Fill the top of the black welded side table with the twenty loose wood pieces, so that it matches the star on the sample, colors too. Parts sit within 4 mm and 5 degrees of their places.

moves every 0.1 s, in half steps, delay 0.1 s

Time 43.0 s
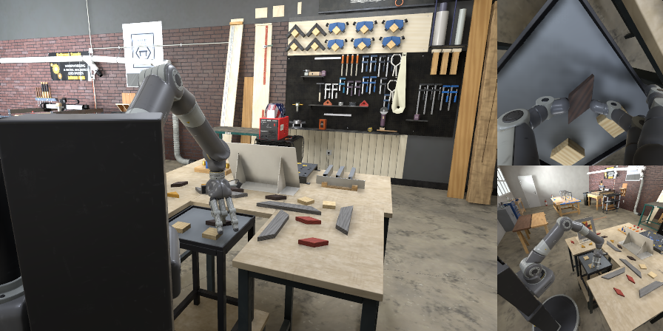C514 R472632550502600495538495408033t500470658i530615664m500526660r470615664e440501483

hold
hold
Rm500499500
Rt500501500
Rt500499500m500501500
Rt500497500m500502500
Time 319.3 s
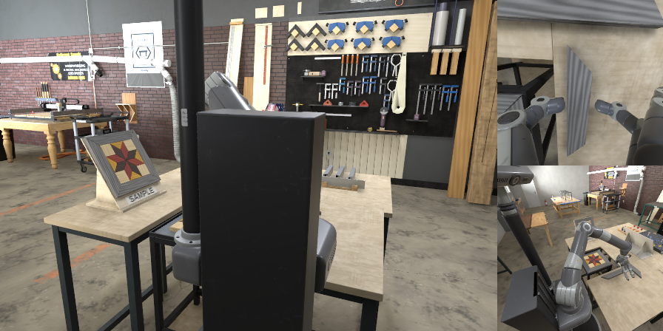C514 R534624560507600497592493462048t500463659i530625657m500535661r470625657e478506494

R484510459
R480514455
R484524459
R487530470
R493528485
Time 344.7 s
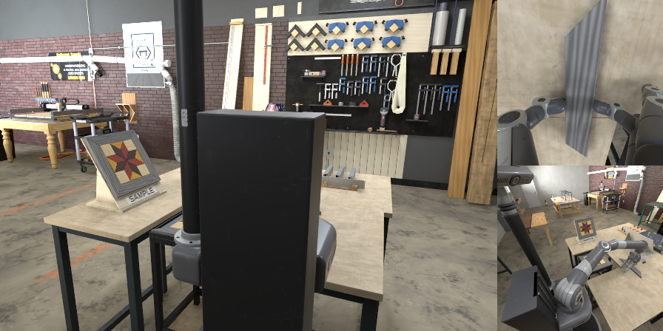C514 R548632597498600494465493407042t500465657i530611668m500530659r470609668e506545515

R500474500r500494504e497492500
R500466500t500504500i500497501m500495499r500494504e497490500
R500460500i500497501
R502458499i500497502
R502466499i500495503m500494498
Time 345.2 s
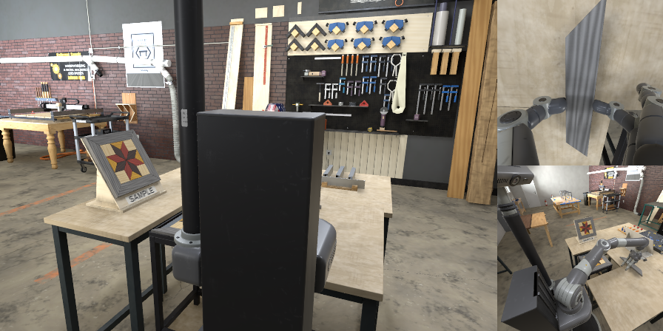C514 R548624597498600494465493407041t500466658i530605671m500530660r470601674e505541515

R500476500
Ri500498501
hold
Rt500504498i500499500
hold
R499498498500498500500
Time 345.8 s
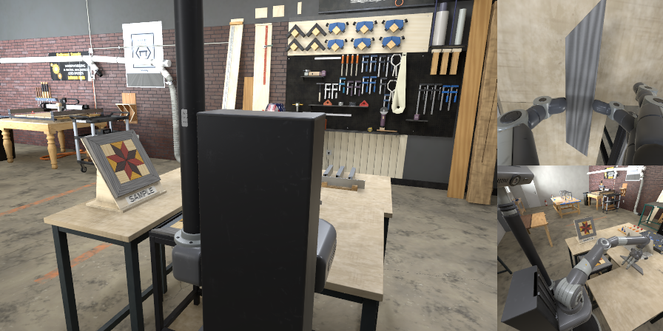C514 R548620597498600494465493407041t500466658i530600674m500530660r470600674e505539514

R489498496500488500500
R477498493501474502500
R463498491502458503500
R452498486501446504500i500502499r500501499
R447498483502440503500
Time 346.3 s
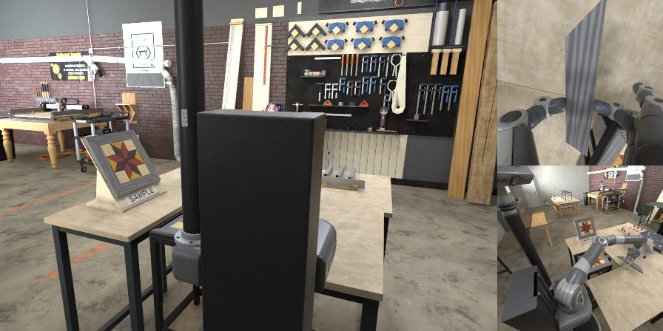C514 R541620596497600494489494401041t500466658i530600674m500530660r470600674e500536513

R444498482502438503500
R444498482502438503500e458474482
R445498484502438503500
R444498482502436503500
R445498481501438502500
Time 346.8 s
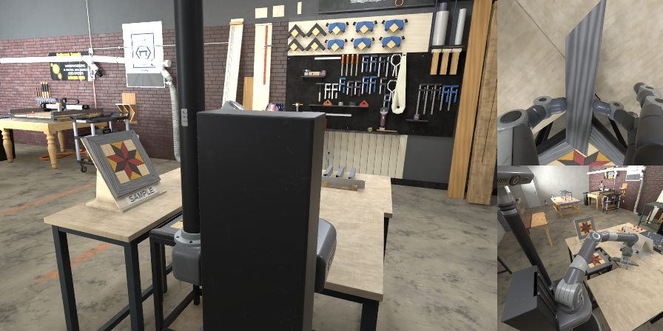C514 R526620591497600496549497413041t500466658i530601673m500530660r470601673e488527508

R444498482501438502500
R443498485502438503500t500503499r500501499
R445498484501438504500
R445498481502438503500
R445498481502438503500e479476479
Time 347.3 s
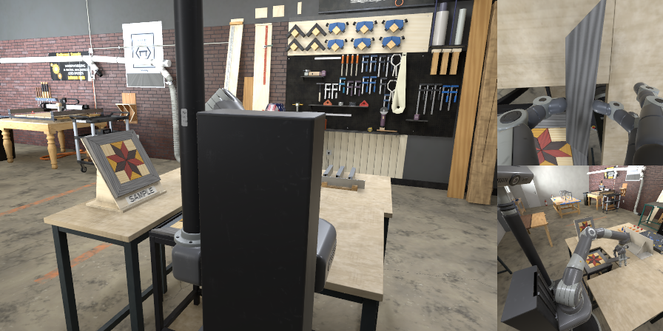C514 R510620586497600496591501458041t500466658i530601673m500530660r470602672e482518502

R444498482501438502500
R445498484501438502500
R445498484502438503500
R447498483502438503500
R444498482502438503500
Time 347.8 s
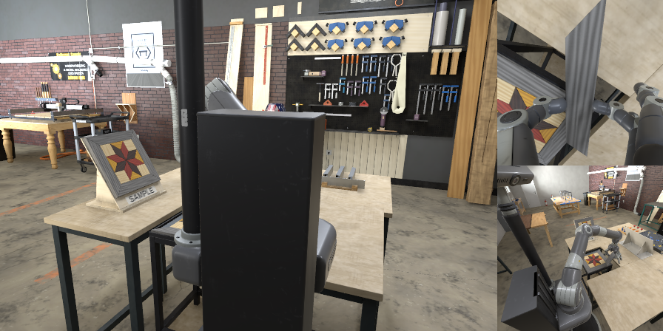C514 R495620582497600497598503518041t500466658i530602673m500530660r470602672e477511496

R444498482504438502500
R445498484504438502500
R445498481501438502500
R447498483501440502500
R445498484504438502500e491486484
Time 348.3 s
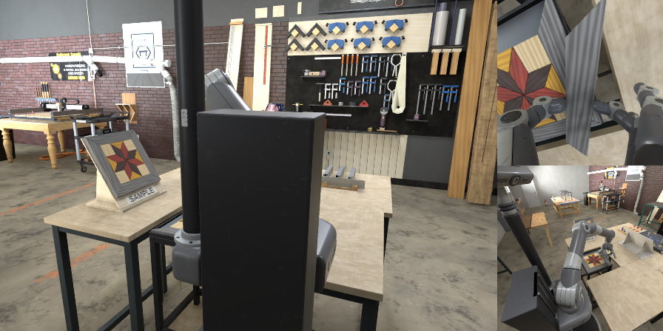C514 R479620577497600498569504572041t500466658i530602673m500530660r470602672e476504491

R444498482504438502500
R444498482503438500500
R445498484503438500500
R445500484503438500500
R445500481503438500500
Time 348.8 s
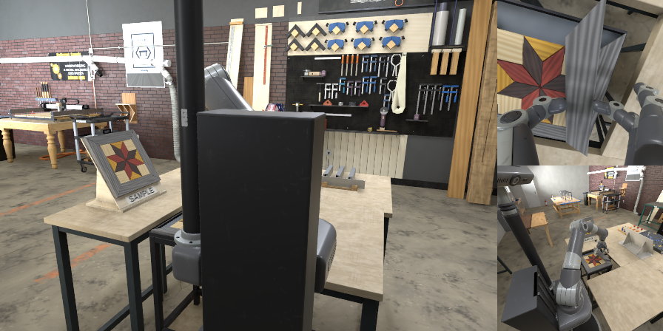C514 R463619572497600500514501599041t500466658i530602673m500530660r470602672e474501488

R444498482503438500500
R444498482503438500500
R444498482503438500500
R445498484503438500500e492498493
R447498483503438500500e491500494
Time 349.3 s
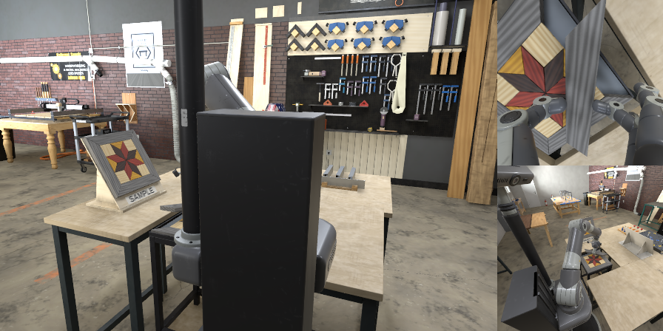C514 R447619567497600501454498589041t500466658i530602673m500530660r470602672e474499486

R445500481503438500500e494502495
R448500484503442500500
R451504485503444500500
R460516488503454500500
R470526490503468500500
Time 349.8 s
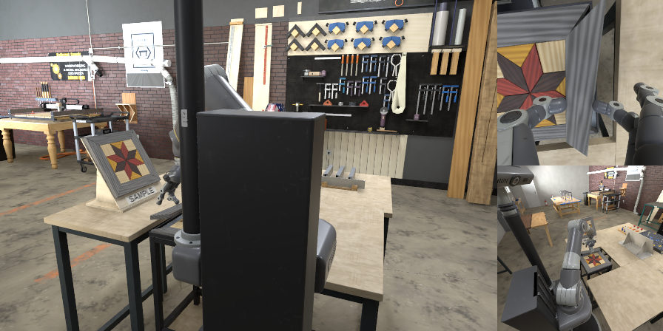C514 R433620563496600501413496549041t500466658i530602673m500530660r470602672e472500485

R484528495501482502500
R496522498
R502512499500500500500
hold
hold
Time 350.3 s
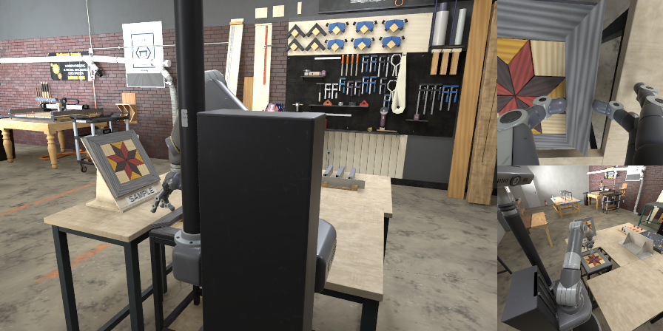C514 R430626562496600502408496538041t500466658i530602673m500530660r470602672e470504487

hold
hold
R500498500
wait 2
R500500503
R498502504500498500500
R500506503
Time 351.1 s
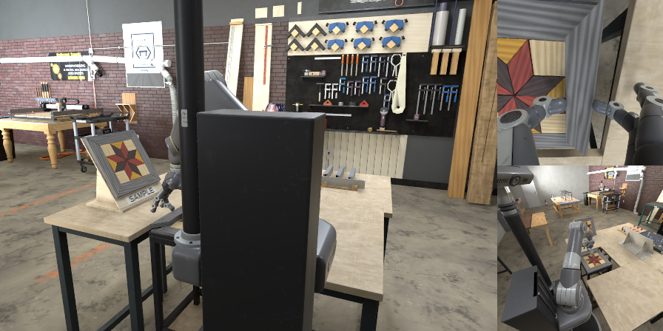C514 R430626562496600502408496538041t500466658i530602673m500530660r470602672e470504487

R500506500
R502506499
R502506499
R503504498
R504502499
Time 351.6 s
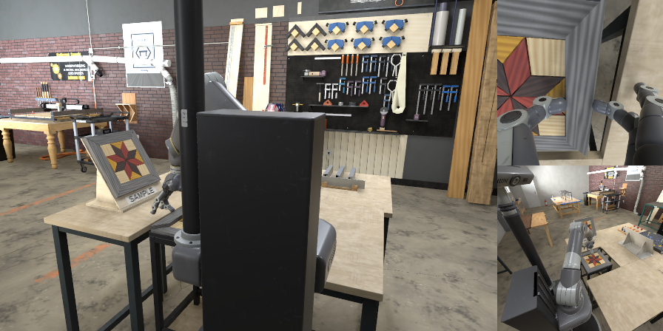C514 R430628563496600502407496538041t500466658i530602673m500530660r470602672e470505488

hold
R502500499
R502504499
R502508499
R500508500
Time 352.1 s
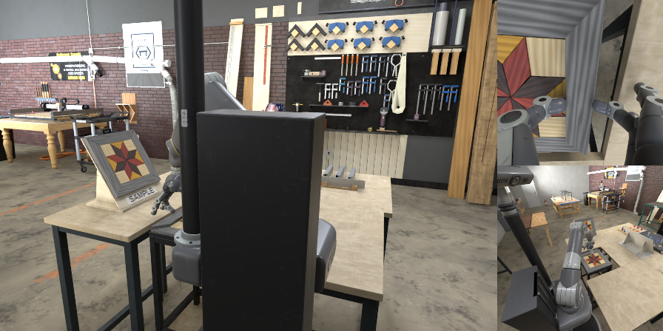C514 R430629562496600502408496538041t500466658i530602673m500530660r470602672e470505488

R500506500
hold
R500498500
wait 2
Rt500503499m500496499
Rt500501500m500499500
Rt500499500m500501500
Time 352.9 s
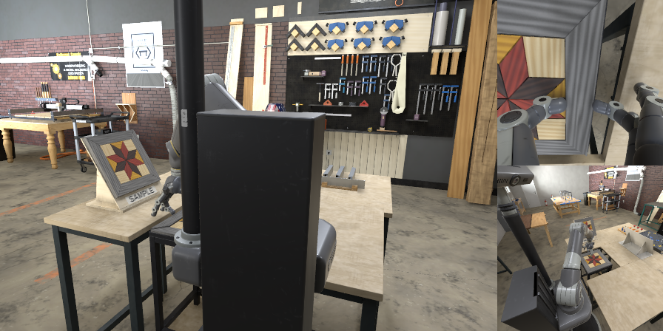C514 R430630562496600502408496538041t500466658i530602673m500530660r470602672e470506488

Rt500497500m500502500
Rt500496500i500508496m500504500r500507496
Rt500497500i500514491r500515491
Rt500499500i500516489r500517489
Ri500514490r500513490
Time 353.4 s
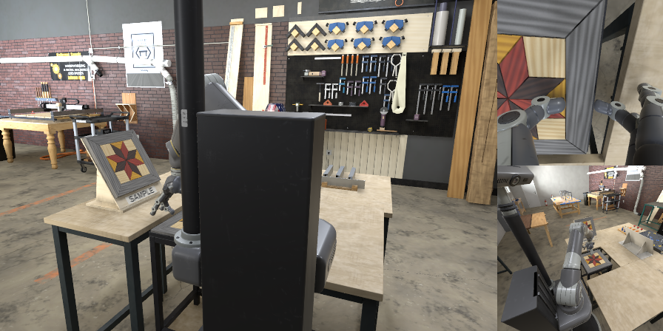C514 R430630562496600502407496538047t500464658i530609669m500533661r470609668e470506488

Ri500510492r500508493
Rr500505496
hold
R500498500t500498503i500502498m500505507r500502499
R500480500t500494512i500501499m500509516
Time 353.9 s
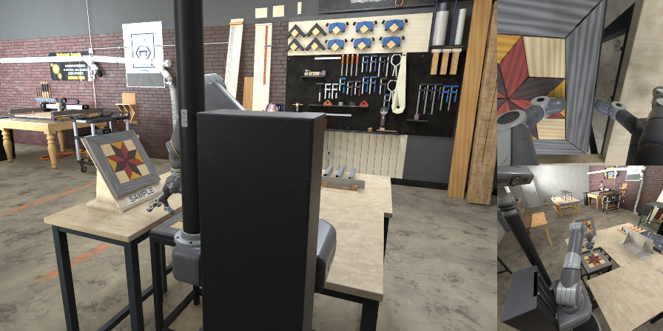C514 R430630562496600502407496538047t500463658i530623658m500534661r470624657e470506488

R502458499t500481517m500520516
R504432495t500476513m500525509
R506410491t500472507m500525503
R510402480m500516500e514440459
R516404468
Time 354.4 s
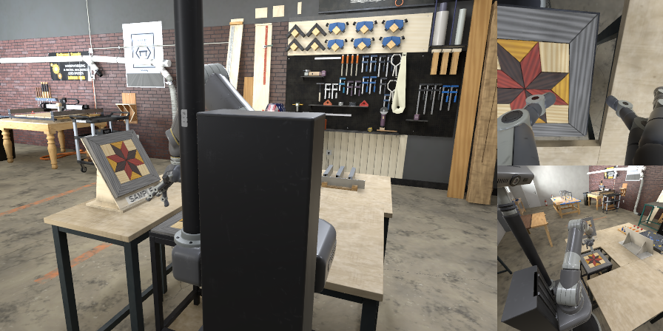C514 R431616562496600502407495538101t500439676i530624657m500563678r470625657e473497484

R520412460t500496499
R524420456
R523436457499500498500
R519452463
R515470473
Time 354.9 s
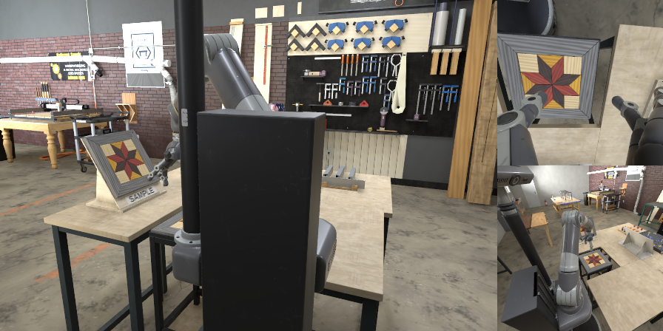C514 R436593551495600503407495538119t500428676i530624657m500570678r470625657e480480470

R511482484
R504492492
hold
hold
hold
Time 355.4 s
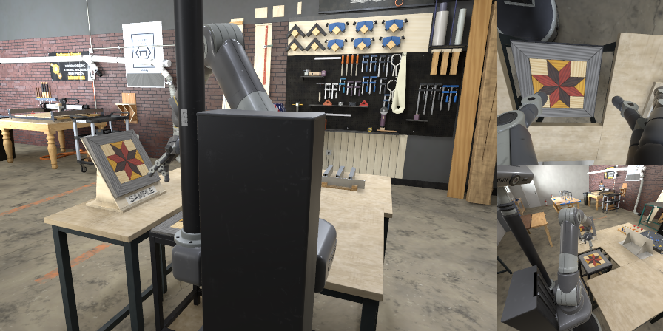C514 R438588547496600502407496538119t500428676i530624657m500570678r470625657e483476466

hold
hold
hold
hold
hold
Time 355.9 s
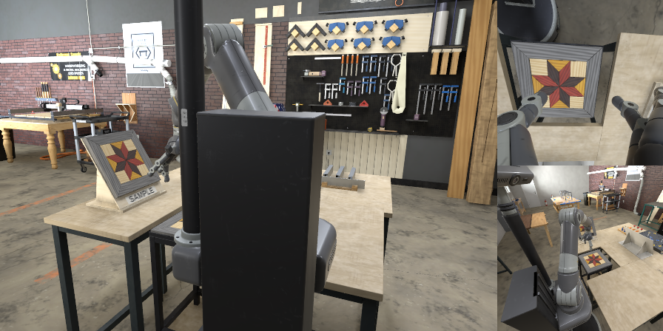C514 R438588547496600502407496538119t500428676i530624657m500570678r470625657e482476467

hold
hold
hold
hold
hold
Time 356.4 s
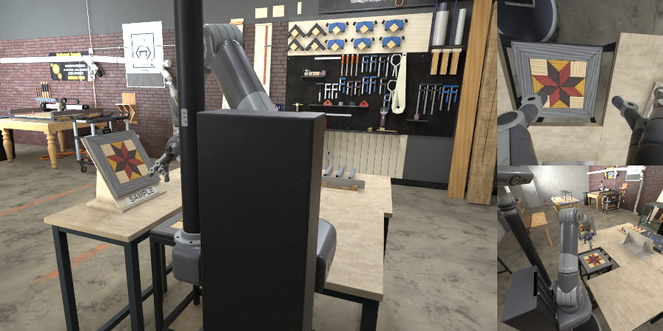C514 R438588547496600502407496538119t500428676i530624657m500570678r470625657e482476467

done
